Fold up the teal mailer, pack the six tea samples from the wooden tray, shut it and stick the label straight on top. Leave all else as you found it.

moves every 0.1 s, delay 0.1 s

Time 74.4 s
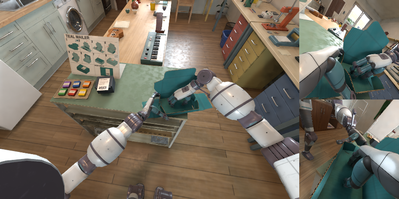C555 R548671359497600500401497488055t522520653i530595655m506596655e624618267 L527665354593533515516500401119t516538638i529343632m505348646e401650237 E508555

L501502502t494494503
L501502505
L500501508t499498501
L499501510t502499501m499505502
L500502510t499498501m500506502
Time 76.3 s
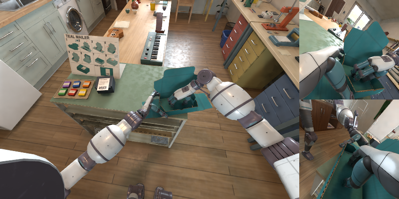C555 R548671359497600500401497488055t521521653i530595655m506596655e625618267 L526665357593533515515500401119t509531643i529343632m505361652e401650241 E508555

hold
Lm503507501
hold
hold
Lm500503502
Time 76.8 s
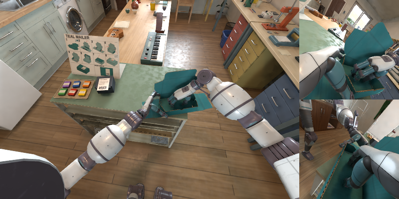C555 R548671359497600500401497488055t521521653i530595655m506596655e625618267 L526665357593533514515500401119t509531643i529343632m507363652e400650241 E508555

hold
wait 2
R502511501499499504500
R502507502499498504500
R502504502
R502502502
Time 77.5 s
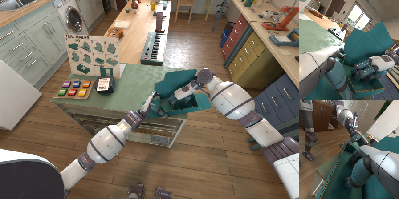C555 R548670358496600499401496487055t522520654i530595655m506596655e624618267 L526665357593533514515500401119t509531643i529343632m507363653e400650240 E508555

R502500500t496496500
R500498499t497497499
R500498499t500500499
Rt502503500
Rt503504500
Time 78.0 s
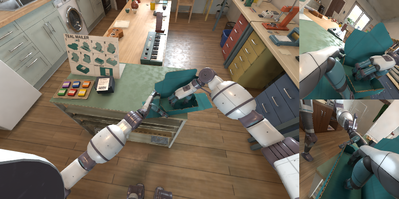C555 R548669358493600499401493487059t518517653i530595655m506596655e624618266 L526665357593533515515500401119t509531643i529343632m507363653e400650240 E508555

hold
hold
hold
R499502499
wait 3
R497499500500501500500 L498501501500501500500
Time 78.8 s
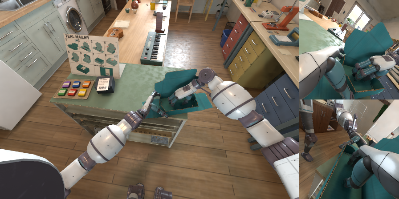C555 R548669358493600499401493487055t521520653i530595655m506596655e624618266 L526665357593533514515500401119t509531643i529343632m507363653e400650240 E508555

R495498500500503500500 L495501503500503500500
R492498501500506500500 L492501507500506500500m499506501
R489500501500508500500 L489501509500508499500m498507501
R487501502500509500500 L486501511499509499500m497507501
R487502502500510500500 L485501512499510500500
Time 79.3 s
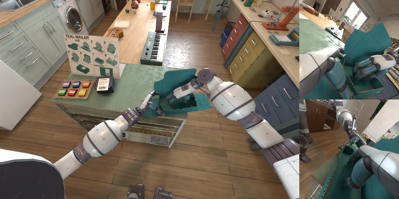C555 R544668359493600500400493495055t521520653i530595655m506596655e624619265 L523665359594532507508500400119t509531643i529343632m506366653e390644251 E508555

R487501502500510501500 L486500512500511500500m498506501
R486501502500509501500 L487501512500511500500m500505501
R487501502500509500500 L488501511499510500500t499499500m501500500
R488500501500509500500 L487500510499509501500m502497500
R490500501501508500500 L488500509500508501500
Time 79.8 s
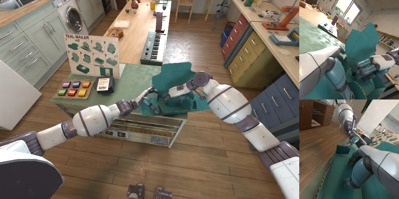C555 R537668360493600500401493513055t521520653i530595655m506596655e622622263 L517665365594532490490500401119t509530643i529343632m504373655e373621279 E508555

R492501501501506500500 L490501508500507500500
R494501500500504501500 L493501505499505500500
R496500500500503501500 L495500504499504501500
R498500500
hold
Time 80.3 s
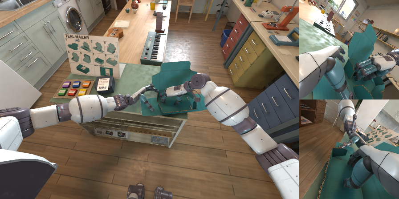C555 R533668361493600501403493523055t521520653i530595655m506596655e620624262 L512665368593532480479499402119t508530643i529343632m506370655e369604296 E508555

R500501500
hold
hold
hold
R500500500 L499501499
L499501498
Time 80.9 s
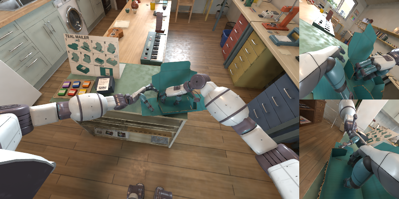C555 R533668361493600501403493523055t521520653i530595655m506596655e620624262 L512665368592533479478499402119t508530643i529343632m506370655e369603297 E508555

R500499501
hold
R500500500
hold
R504500499500498500500 L495500499
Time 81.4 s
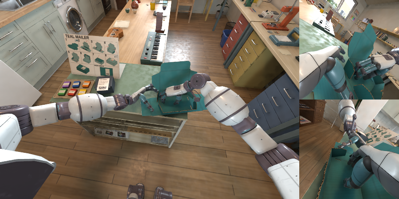C555 R533668361493600501403493523055t521520653i530595655m506596655e620624262 L512665367592533479478499402119t508530643i529343632m506370655e369603297 E508555

R512499499500492500500 L484498495500499499500
R517499499500488500500 L478495492500497499500
R515499499500488500500 L483494490499494497500
R512499499500490500500 L490494490499492496500
R511499499500492500500 L493494489499492496500
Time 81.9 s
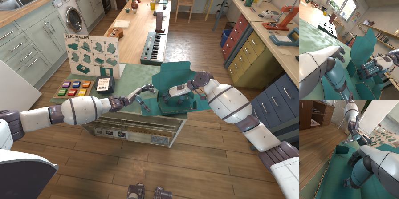C555 R539668361492600501401492509055t521520653i530595655m506596655e622621263 L505664365594531484483499401119t508530643i529343632m506370655e364604289 E508555

R511499499499492499500 L493493490499491495500
R509500499499493499500 L495494490499491495500
R505501500500495500500 L496495490499490495500
R504502500500497500500 L496494491499490495500
R504502500500497500500 L497495490498490495500
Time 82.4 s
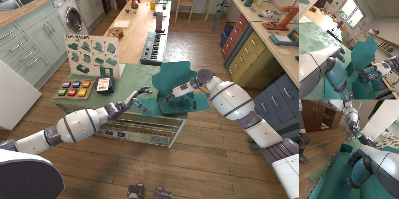C555 R544667360492600500400492495055t521520653i530595655m506596655e623619265 L502659360597523498499498400119t508530643i529343632m506370655e364621263 E508555

R504502500 L497495492499490495500
R502506500499499499500 L498498495
R501509499 L500500498500498499500
R500510501
R500509501500500500500
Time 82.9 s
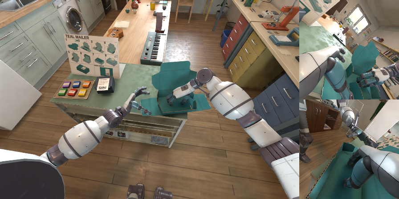C555 R545670360493600499401493492055t521520653i530595655m506596655e623619267 L500657358598518510511496401119t508530643i529343632m506370655e372633244 E508555

R500508499
hold
hold
hold
hold
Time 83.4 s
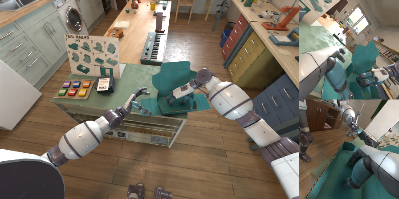C555 R545670360495600500400495492055t521520653i530595655m506596655e623619267 L500657358598518510511496401119t508530643i529343632m506370655e373633244 E508555

hold
L500499502
L500498503
hold
hold
hold
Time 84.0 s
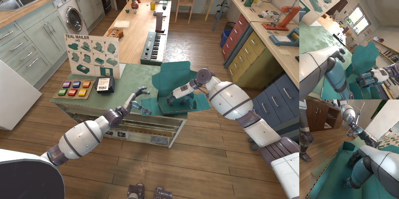C555 R545670360495600500400495492055t522520653i530595655m506596655e623619267 L500657358598518510511496401119t508530643i529343632m506370655e372633244 E508555

Lt501499501i500502502m500502500
Lt503496503i497508509m500523498
Rt499500501 Lt508490506i495515514m501554482
Lt511487507i494522516m502568453
Lt510488506m502550448
Li497508505m502522462
Li499507504
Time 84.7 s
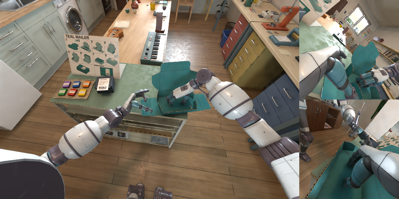C555 R545670360495600500400495493055t522521654i530595655m506596655e623619267 L500657358598518510511496401095t519518650i523363649m507440613e372633244 E508555

Lm501502492
Lm500501494
Lm500500495
Rt499500500
hold
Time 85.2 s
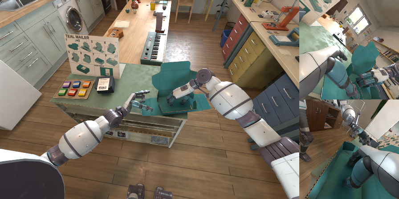C555 R545670360495600500400495493055t522521654i530595655m506596655e623619267 L500657358598517510511496401086t521514652i522370652m508446593e372633244 E508555

L502500501t500497501i500511502
L506499501500500499500t500493501i500514502
L510499501500500498500t500490501i500515501
L513498501500500497500t500489500i500507500
Rt498499500 L515497502500499497500t500490500i500506500
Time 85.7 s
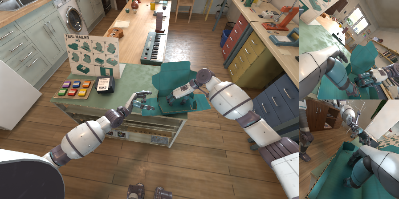C555 R545670360495600500400495493055t522521654i530595655m506596655e623619267 L503656358598515510511496401070t522506653i522386654m508445593e374635244 E508555

Rt498499499 L516497502500499497500t500499500i500503500
L516498501500500497500t500496501i500507501m500500499
L514499502t500497500i500501500m500501500
L512501502t500495500m500500501
L510501502t500496500m500500501
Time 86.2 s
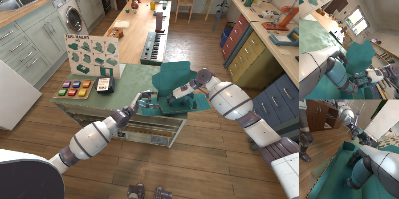C555 R545670360495600500400495493055t521520652i530595655m506596655e623619267 L511654359599511511511495401058t522497653i522392655m508446593e382640244 E508555

Rt499500501 L509501502
L508501502
L507502502
L507502502
L506501501
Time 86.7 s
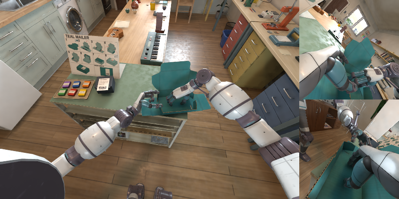C555 R545670360495600500400495493055t521520653i530595655m506596655e623619267 L515655359599511511511495401056t522495653i522390654m508446593e387643244 E508555

hold
L501501501
hold
Rt498499501
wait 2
L500502500
hold
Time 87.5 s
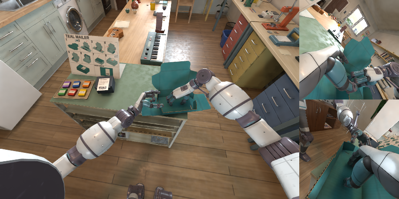C555 R545670360495600500400495493055t521521654i530595655m506596655e623619267 L517655359599511511511495401056t522495653i522390654m508446593e388644244 E508555

hold
hold
L500503500502500500500
Rt498499500 L499506499504500500500
L499508499503500500500
Rt498499499 L500507501
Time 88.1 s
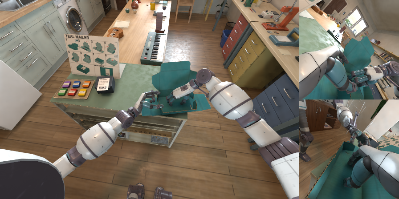C555 R545670360495600500400495493055t521521654i530595655m506596655e623619267 L516656359599511511511498401056t522495653i522390654m508446593e388643244 E508555

L501505501
Li499499500
Lt497500499
Li498499500
Rt499500501 Lt497500499i498502500
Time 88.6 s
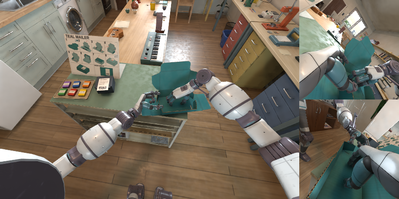C555 R545670360495600500400495493055t521520653i530595655m506596655e623619267 L516657359599510511511500401056t524494654i522390655m508446593e387643245 E508555

Lt498496500i499506500
L501504501t498493500i499509500
Lt498490500i500511500
Lt498489500i500511500
L500502501500500500500t498488500i500505500
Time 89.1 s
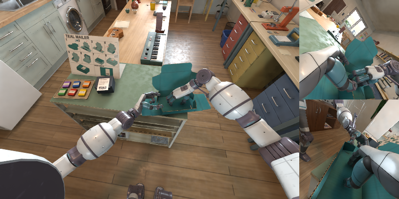C555 R545670360495600500400495493055t521520653i530595655m506596655e623619267 L516658359599510511511500401045t523488653i522399655m508446593e388643245 E508555

Li500505500
Rt499499500 Lt499500500
Lt499498500i500508499m500500497
Lt500493499i501512498m500501496
Lt500490499i501512498
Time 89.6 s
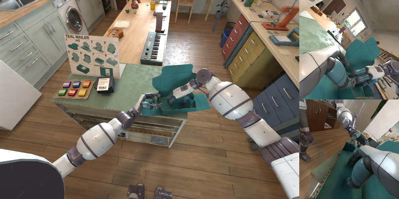C555 R545670360495600500400495493055t521521653i530595655m506596655e623619267 L516658359599510511511500401032t522479653i522408655m509446593e387643245 E508555

Lt500490499m500500496
L501502501t499503501i499492502m500500503
L501503500t498506501m500500503
Lt498509501i499489501m500500503
R500501501500500500500 L500501501i498493500m500499502
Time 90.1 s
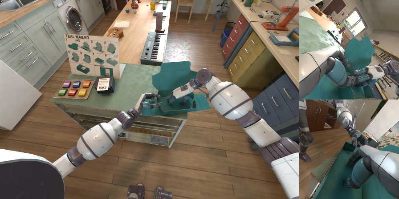C555 R545670360495600500400495493055t521520653i530595655m506596655e623619267 L516658359599510511511500401022t523472653i523413655m509447591e388643245 E508555

Lt496506500i498494500
L501502501500500500500t496505500i498495500
Rt501501500 Lt496504500
L501503500t496503500i498496500
hold
